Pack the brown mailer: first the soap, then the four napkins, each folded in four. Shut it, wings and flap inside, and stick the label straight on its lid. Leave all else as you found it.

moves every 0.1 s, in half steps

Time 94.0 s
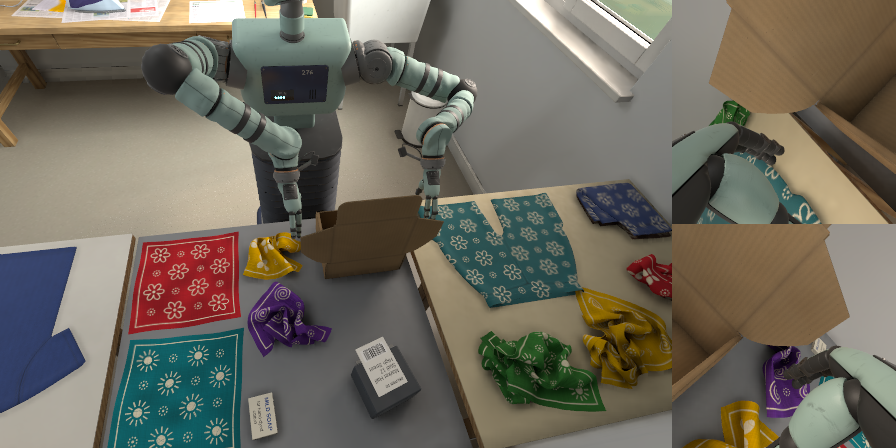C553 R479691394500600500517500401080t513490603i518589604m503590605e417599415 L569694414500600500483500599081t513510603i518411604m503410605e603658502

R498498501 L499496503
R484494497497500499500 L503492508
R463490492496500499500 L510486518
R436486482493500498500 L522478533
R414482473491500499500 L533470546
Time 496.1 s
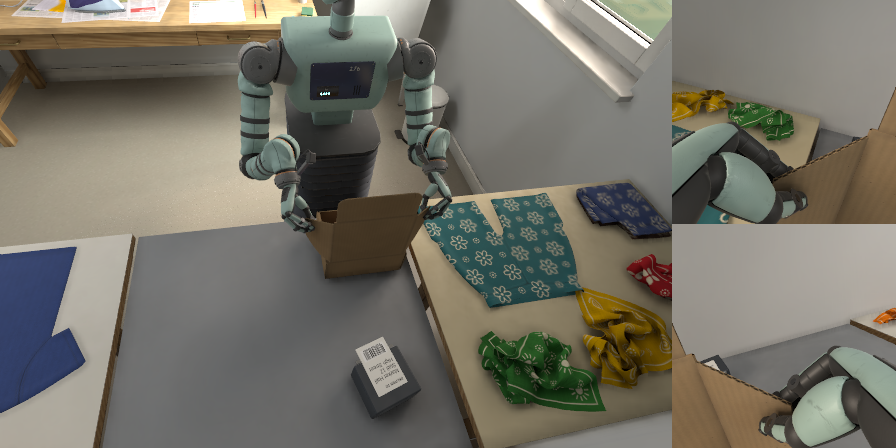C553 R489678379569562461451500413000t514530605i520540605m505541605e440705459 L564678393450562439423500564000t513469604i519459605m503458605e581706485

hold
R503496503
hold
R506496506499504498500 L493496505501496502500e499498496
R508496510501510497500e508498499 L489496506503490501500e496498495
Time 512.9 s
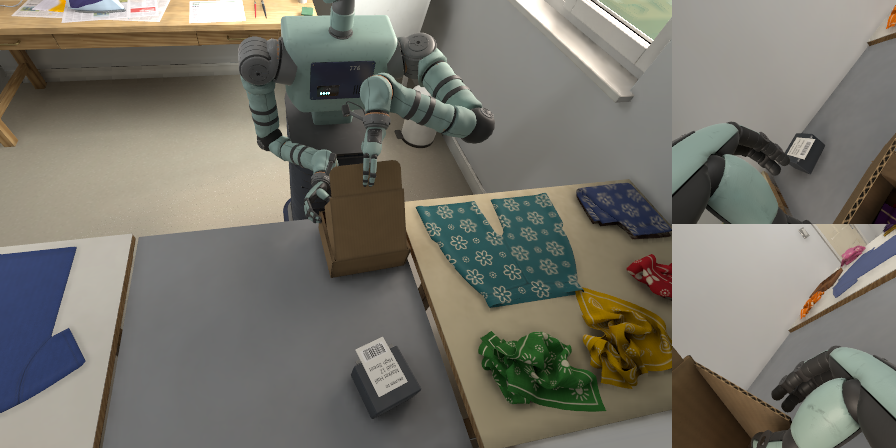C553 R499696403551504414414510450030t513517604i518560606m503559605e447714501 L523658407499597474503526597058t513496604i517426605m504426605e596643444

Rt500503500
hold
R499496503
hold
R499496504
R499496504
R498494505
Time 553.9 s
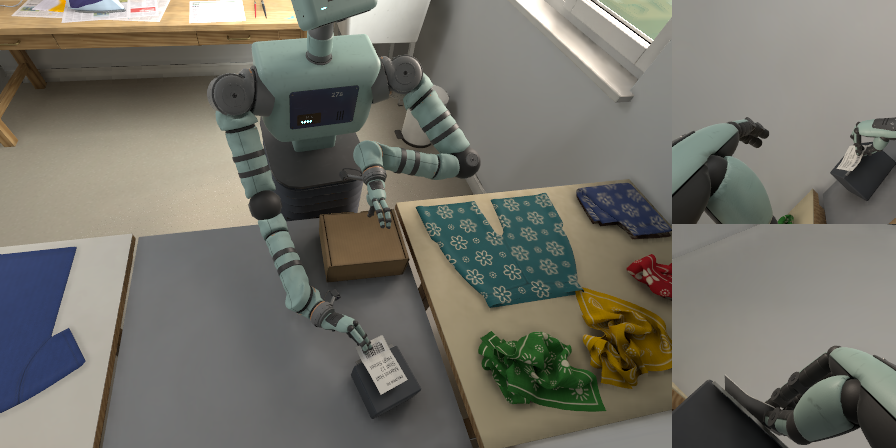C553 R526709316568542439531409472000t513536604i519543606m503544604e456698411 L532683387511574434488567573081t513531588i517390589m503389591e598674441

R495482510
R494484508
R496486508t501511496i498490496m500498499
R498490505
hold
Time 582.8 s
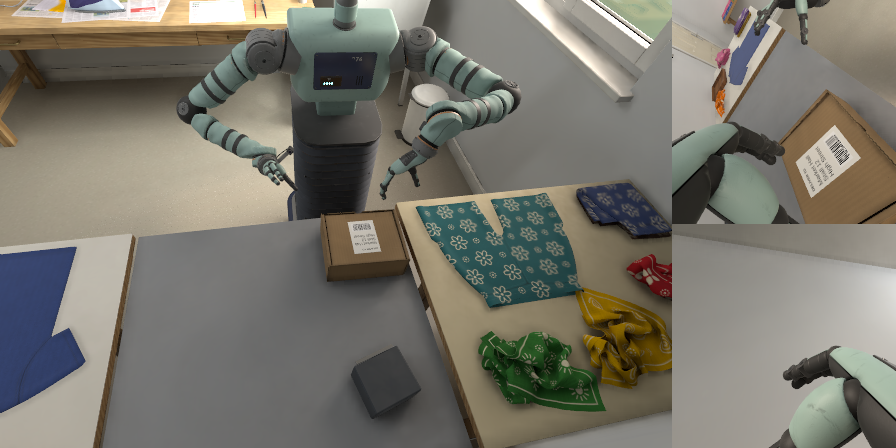C553 R472681417567511427464419454080t512490603i518588605m504590606e388682494 L549670409515597483593491535081t513510603i518412605m503410605e619637469

L570476518500492500500
L570480518500492500500
L558484514500492500500
L544488510
L524494507502498499500
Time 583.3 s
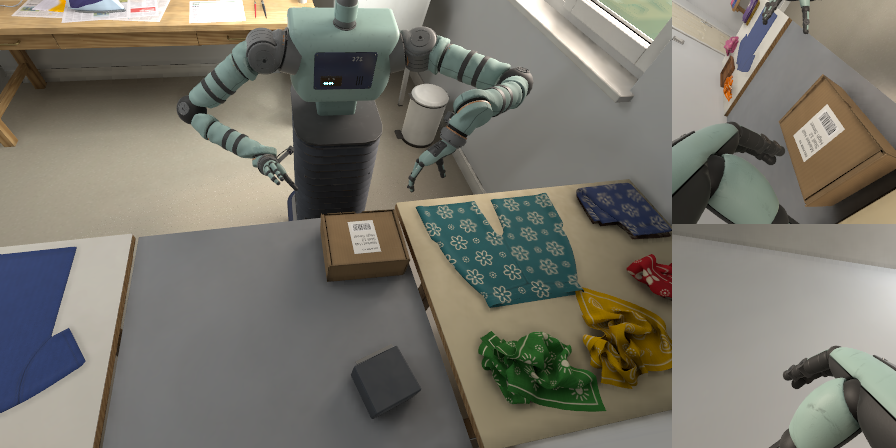C553 R472681417567512427464419454080t512490603i518588605m504590606e388682494 L565665412516597484591492541081t513510603i518412605m503410605e629633480

hold
hold
hold
hold
hold
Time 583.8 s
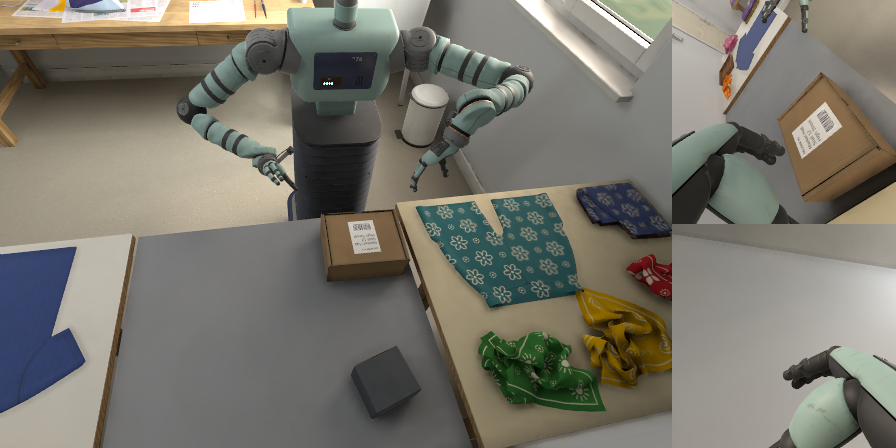C553 R472681417567512426464419454080t512490603i518588605m504590606e388682494 L566666412516598485591491541081t513510603i518412605m503410605e629633480

hold
hold
hold
hold
hold
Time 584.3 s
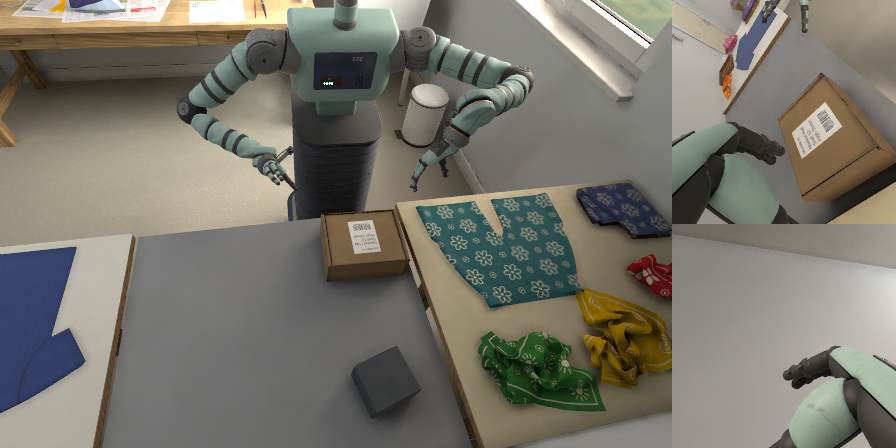C553 R472681417567512426464419454080t512490603i518588605m504590606e388682494 L566666412516598485591491541081t513510603i518412605m503410605e629633480

hold
hold
L501496502
done
